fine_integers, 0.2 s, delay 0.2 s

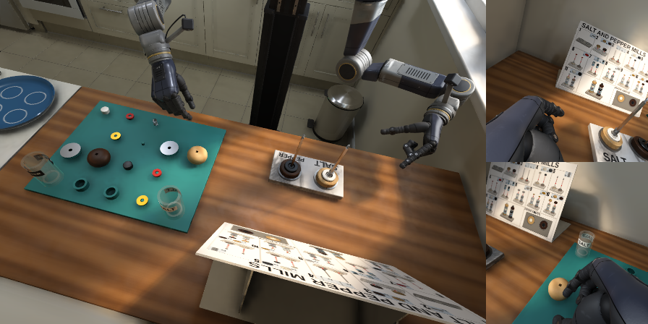R 459 -180 973, -7 46 -88, 99 16 0, 16, tips 15 26 125, 15 69 126, 6 44 74, -10 40 66, -22 39 59. L 403 390 951, 30 -81 -50, -94 -34 0, 72, tips 15 12 123, 15 -106 124, 6 -44 74, -10 -40 66, -22 -39 59. Base. Camera 928 48 1463, -57 -8 -82, -24 97 7
45867,-18029,97253,-17754,-20867,-4396,1552,1480,2557,12472,1526,6858,12594,647,4362,7379,-1006,4007,6564,-2165,3909,5924,40277,38989,95068,18958,-13323,10956,7195,1514,1229,12299,1528,-10559,12374,619,-4372,7424,-974,-4016,6600,-2162,-3863,5941,0,0,0

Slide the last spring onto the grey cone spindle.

44784,-27371,94343,-16721,-21540,-4134,1549,1474,2552,12472,1510,6844,12589,643,4370,7398,-1011,4010,6509,-2089,3900,5846,40287,38970,95090,18965,-13325,10951,7180,1505,1198,12309,1538,-10568,12406,599,-4332,7468,-976,-4024,6592,-2137,-3860,5998,2,-1,0
